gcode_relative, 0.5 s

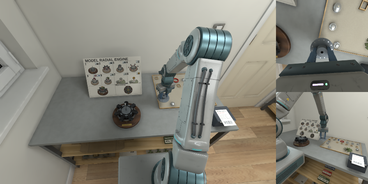R 538 -81 112, 0 -1 -100, 31 -95 1, 35. Base. Head -5 48. Camera 2 143 767, 67 -6 -74, -9 -100 0

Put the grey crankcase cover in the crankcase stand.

G91 G1 X-30.3 Y115.8 Z37.6 A0.0 B-0.3 C-6.3 S24.8
